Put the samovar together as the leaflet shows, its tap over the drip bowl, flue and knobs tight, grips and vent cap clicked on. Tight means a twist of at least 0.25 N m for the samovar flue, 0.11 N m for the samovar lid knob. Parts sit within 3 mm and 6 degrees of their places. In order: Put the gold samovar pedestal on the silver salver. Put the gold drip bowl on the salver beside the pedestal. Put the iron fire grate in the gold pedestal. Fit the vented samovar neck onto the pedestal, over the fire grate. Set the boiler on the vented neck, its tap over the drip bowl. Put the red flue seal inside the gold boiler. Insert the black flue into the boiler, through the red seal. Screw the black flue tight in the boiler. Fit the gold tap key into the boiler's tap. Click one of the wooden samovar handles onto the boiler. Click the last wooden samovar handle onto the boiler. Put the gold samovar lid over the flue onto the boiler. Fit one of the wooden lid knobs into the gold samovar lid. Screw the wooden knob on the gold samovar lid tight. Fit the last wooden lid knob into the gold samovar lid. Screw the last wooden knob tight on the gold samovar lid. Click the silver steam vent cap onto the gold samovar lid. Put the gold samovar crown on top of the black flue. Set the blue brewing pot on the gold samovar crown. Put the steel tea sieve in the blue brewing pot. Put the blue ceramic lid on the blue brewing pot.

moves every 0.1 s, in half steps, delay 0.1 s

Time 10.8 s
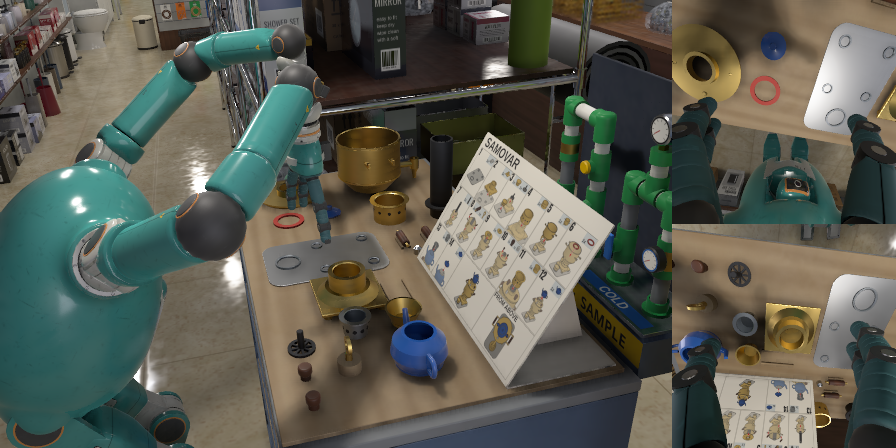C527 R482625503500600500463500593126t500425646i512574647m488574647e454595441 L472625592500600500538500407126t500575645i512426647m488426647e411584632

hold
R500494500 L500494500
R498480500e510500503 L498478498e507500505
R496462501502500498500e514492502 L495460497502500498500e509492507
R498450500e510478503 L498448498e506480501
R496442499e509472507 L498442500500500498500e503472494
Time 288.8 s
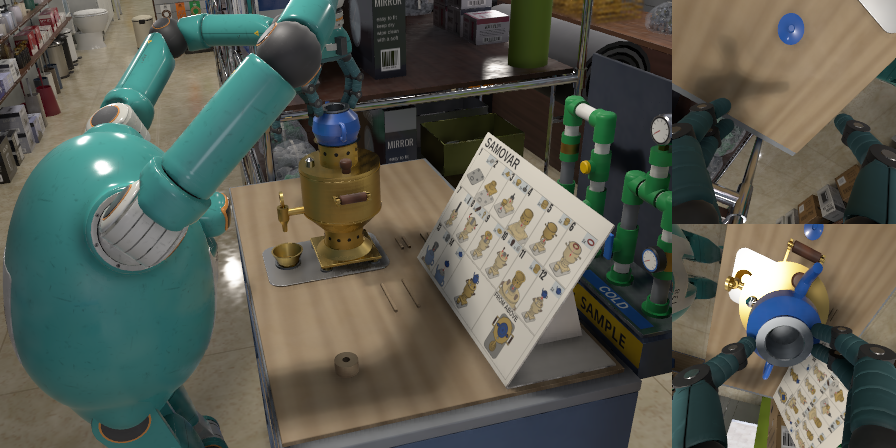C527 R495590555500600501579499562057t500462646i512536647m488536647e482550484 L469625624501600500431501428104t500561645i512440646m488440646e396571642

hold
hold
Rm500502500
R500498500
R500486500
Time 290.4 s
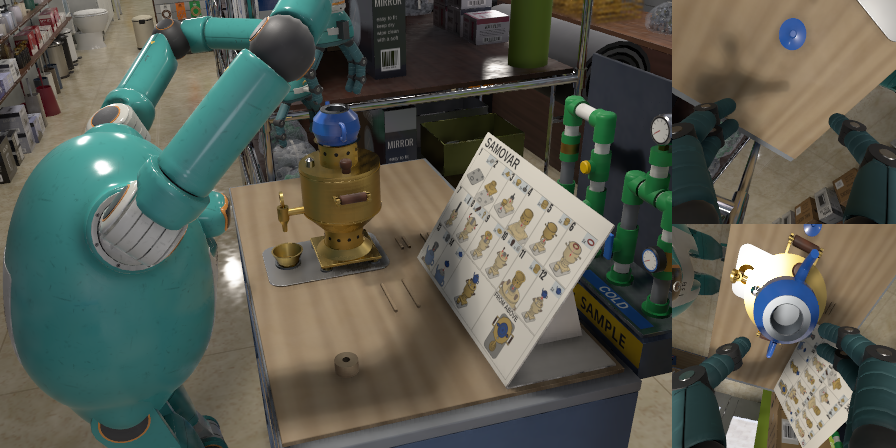C527 R500583543501600501579499562068t500457646i512542647m488542647e482547477 L474635618501600502437503422081t500549646i512451646m488451646e402573641

R546506399500500500500 L547582443505478495500t500497500i500513500m500512500e562512483
R543520405498500500500 L543584447503480495500t500497500i500512500m500512500e564512479
R540530410 L538582454503482495500t500494500i500512500m500512500e564520479
R542544411 L529580466504486497500t500492500i500512500m500512500
R542548411 L523566475502490498500t500491500i500512500m500512500
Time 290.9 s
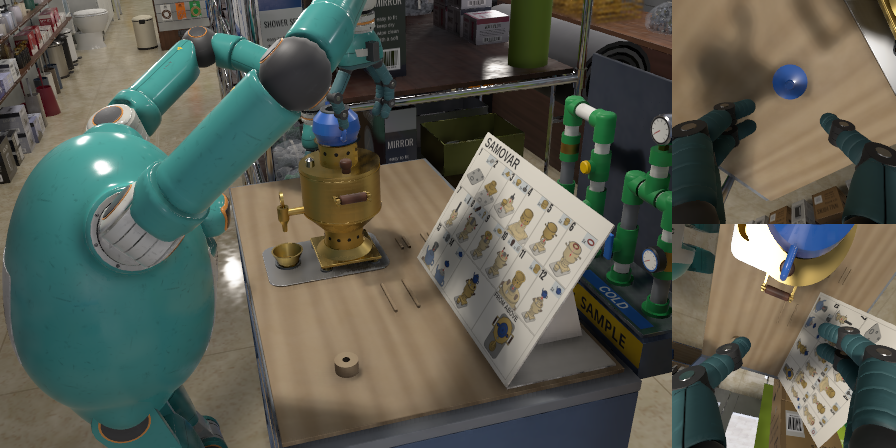C527 R510589520501600500579499562068t500457646i512542647m488542647e487552452 L484656606503600507450507414059t500543646i512467646m488467646e419578636

R540550412 L512538486t500489500i500512500m500512500
R538550412e502530425 Lt500488500i500510500m500510500
R538550412e496528430 Lt500488500i500505500m500505500
R540550414498500502500e493532434 Lt500488500i500504500m500504500
R542552413 Lt500498500
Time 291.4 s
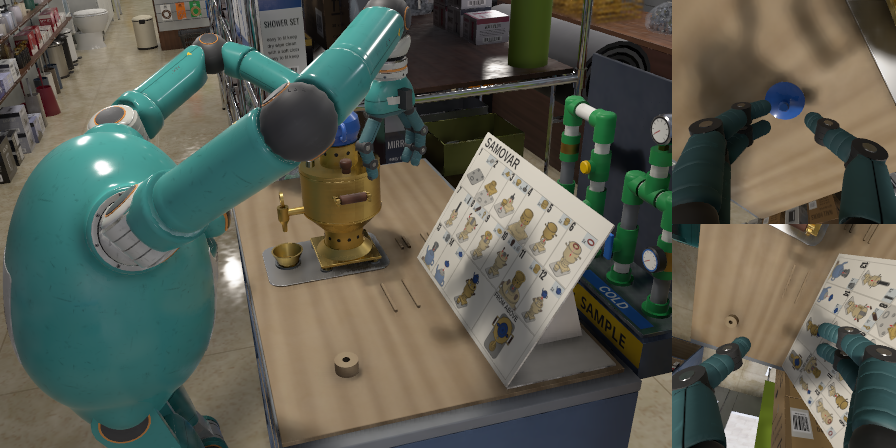C527 R521603495500600500579500562068t500457646i512542647m488542647e487561432 L485660604504600507452508413030t500526646i512480647m488479647e421580636

R537546418 Lt500496499i500505499m500506499
R521530449 Lt500499500i500501500m500501500
R508508483 Lt500495499i500502500m500502500
Lt500497500i500498500m500498500
Li500501500m500500499
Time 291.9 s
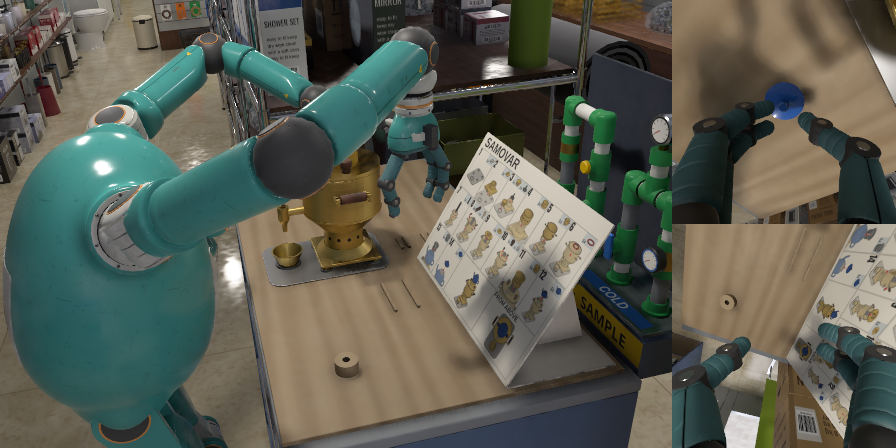C527 R526610484500600500579500562068t500457646i512542647m488542647e486566423 L486660604504600507452508413022t500522645i512483646m488483646e421580636

Lt500499500i500498500m500498500
hold
L500508500
L500520500
L500526500
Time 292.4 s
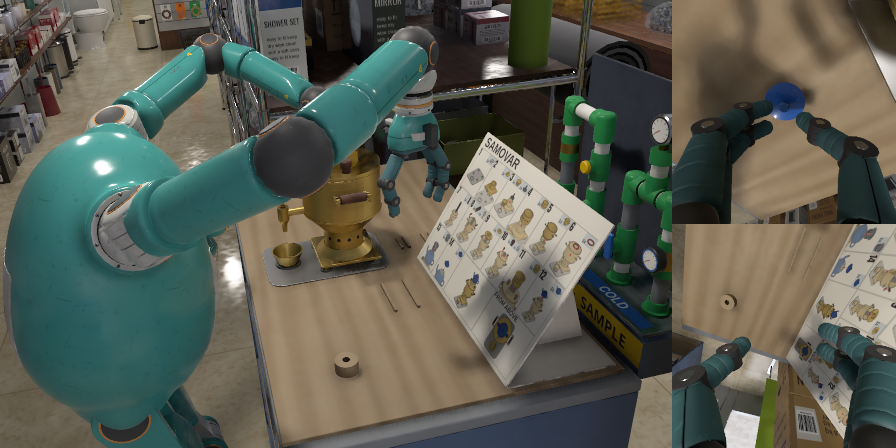C527 R526610484500600500579500562068t500457646i512542647m488542647e486565424 L486662604504600507452508413023t500521645i512481646m488481646e422581636

L502524500
L502520500
L500520498
L498516500
hold
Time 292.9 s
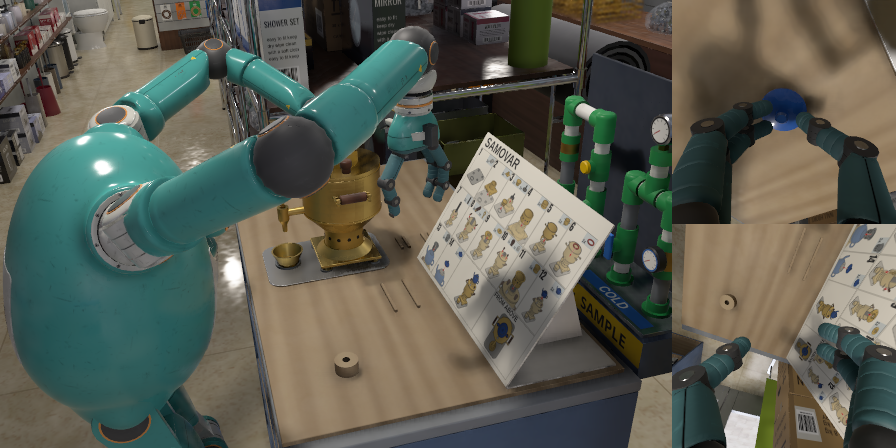C527 R526610484500600500579500562068t500457646i512542647m488542647e486565424 L486668604504600507452508413023t500521645i512481646m488481646e423584636

L500500500
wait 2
Lt500496500i500504500m500504500
hold
Lt500496500i500504500m500504500
Lt500496500i500505500m500504500
Lt500496500m500504500
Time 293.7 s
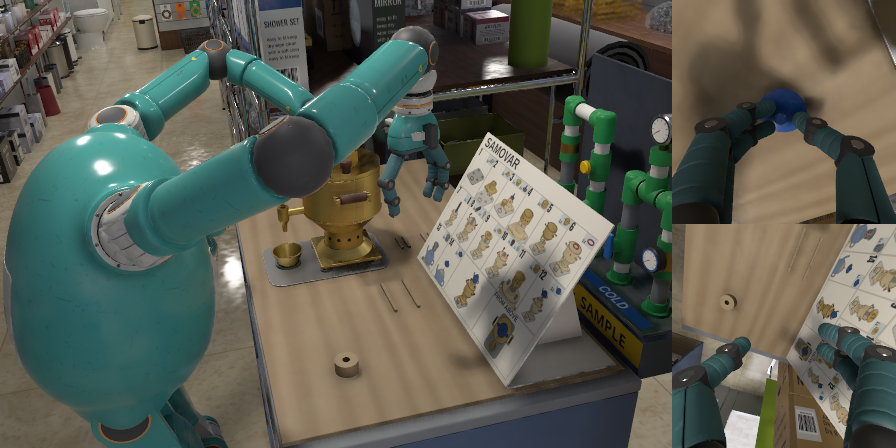C527 R526610484500600500579500562068t500457646i512542647m488542647e486565424 L486668604504600507452508413015t500517645i512485646m488485646e423584636

Lt500496500i500505500m500504500
Lt500496500i500505500m500504500
Lt500496500i500505500m500504500
Lt500501500i500505500m500504500
Li500503500m500501500
L500502500t500496498i500503498m500502499
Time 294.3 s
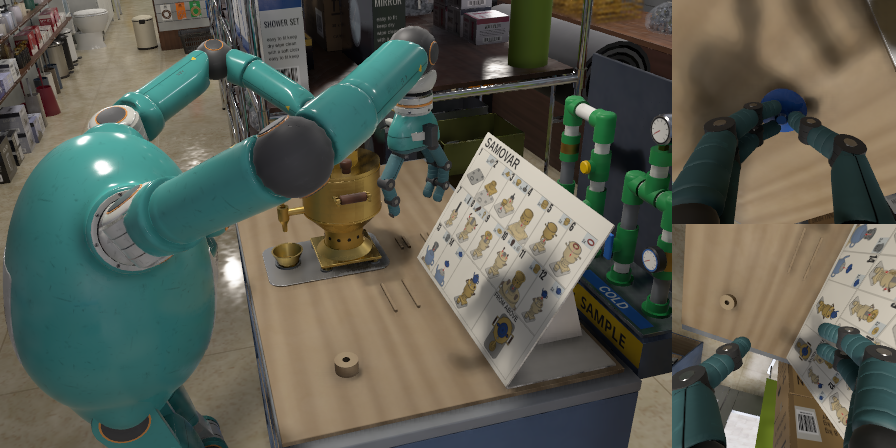C527 R526610484500600500579500562068t500457646i512542647m488542647e486565424 L486668604504600507452508413006t500513646i512490647m488490647e423584636

Lt500491497i500504498m500503498
Lt500492498
Lt500494498
Lt500494498i500505498m500503499
hold
Lm500504499
L500486500
